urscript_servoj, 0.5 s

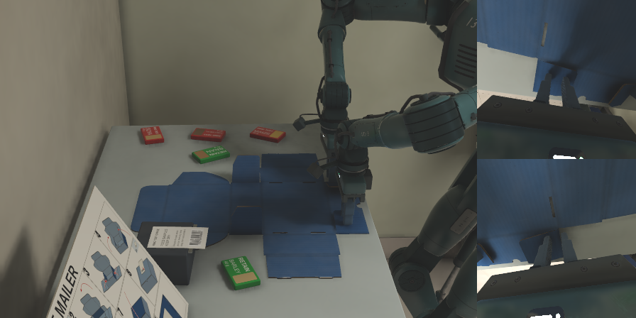R joints 89 21 -119 104 82 -59 85, 386 -53 24, 0 5 -100, 2 -100 -5, 20. L joints 88 39 -118 113 76 -60 77, 380 138 25, 1 -8 -100, 0 -100 8, 21. Torso joints 413. Base. Camera 650 1466 850, -2 -89 -45, -100 3 -1
servoj([1.5607, 0.3666, -2.0757, 1.8231, 1.4229, -1.0376, 1.4750]) # right
rq_move(210) # right
servoj([1.5289, 0.6841, -2.0545, 1.9692, 1.3345, -1.0413, 1.3453]) # left
rq_move(207) # left
set_torso([0.413])
set_base([0.000, 0.000, 0.0000])

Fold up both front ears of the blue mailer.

servoj([1.6786, 0.5431, -2.1253, 1.9689, 1.4525, -1.0954, 1.4211]) # right
rq_move(117) # right
servoj([1.6502, 0.9438, -2.0973, 2.0205, 1.3896, -1.1246, 1.0618]) # left
rq_move(194) # left
set_torso([0.420])
set_base([0.000, 0.000, 0.0001])
